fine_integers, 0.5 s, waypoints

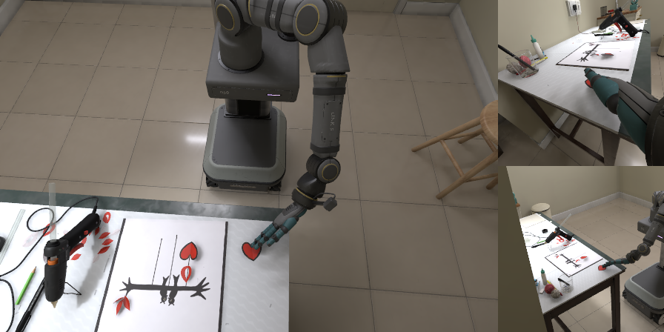R 632 170 733, 78 21 -59, 19 -98 -11, 26, tips 46 87 63, 23 121 81, 4 130 85. Camera 735 83 1410, -43 -4 -90, -7 100 -1
63210,16971,73322,-26460,-1801,-13170,2599,4619,8700,6258,2254,12119,8094,375,12997,8471

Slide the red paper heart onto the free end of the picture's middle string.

62261,12031,73128,-26790,-866,-13172,2770,4654,8689,6298,2247,12140,8094,133,13199,7785
